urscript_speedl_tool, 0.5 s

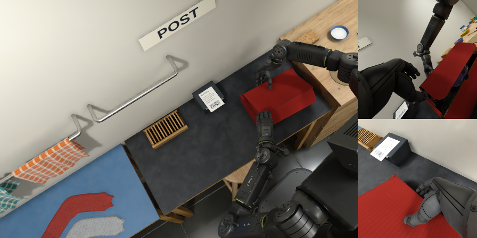R 129 1412 672, -4 65 -76, -63 57 53, 64, tips 13 1 104, 17 77 106, 3 77 105, -10 78 102, -23 78 91. L 121 1325 466, 3 78 62, -5 62 -78, 43, tips 13 -12 104, 18 -67 105, 3 -67 105, -10 -68 102, -23 -69 92. Base. Camera 1502, -18 92 35, 98 19 0

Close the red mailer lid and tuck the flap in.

speedl(in_tool([0.000, 0.000, 0.000, 0.00, 0.00, 0.00]), a=5) # right
rq_move(62) # right
set_thumb([-0.002, 0.001, 0.001]) # right
set_index([0.000, 0.000, 0.000]) # right
set_middle([0.000, 0.000, 0.000]) # right
set_ring([0.000, 0.000, 0.000]) # right
set_little([0.000, 0.000, 0.000]) # right
speedl(in_tool([0.065, 0.024, -0.026, -0.01, -0.17, -0.22]), a=5) # left
rq_move(120) # left
set_thumb([0.000, 0.000, 0.000]) # left
set_index([0.000, 0.000, 0.000]) # left
set_middle([0.000, 0.000, 0.000]) # left
set_ring([0.000, 0.000, 0.000]) # left
set_little([0.000, 0.000, 0.000]) # left
set_base([0.000, 0.000, 0.000])
